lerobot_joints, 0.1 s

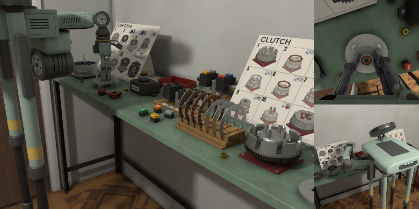R joints -101 105 75 128 68 92 -14, 522 200 56, 0 0 -100, -26 -97 0, 40. Torso joints 591. Base. Camera -90 -1032 356, 57 76 -31, 81 -59 1
{"j1.pos": -101.5, "j2.pos": 105.4, "j3.pos": 74.6, "j4.pos": 127.7, "j5.pos": 68.4, "j6.pos": 92.0, "j7.pos": -13.6, "grip.pos": 34, "t1.pos": 591.3, "forward.pos": 0.0, "left.pos": 0.0, "turn_left.pos": 0.0}

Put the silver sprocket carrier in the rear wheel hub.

{"j1.pos": -101.5, "j2.pos": 105.5, "j3.pos": 74.6, "j4.pos": 127.7, "j5.pos": 68.4, "j6.pos": 92.0, "j7.pos": -13.6, "grip.pos": 0, "t1.pos": 591.3, "forward.pos": 0.0, "left.pos": 0.0, "turn_left.pos": 0.0}
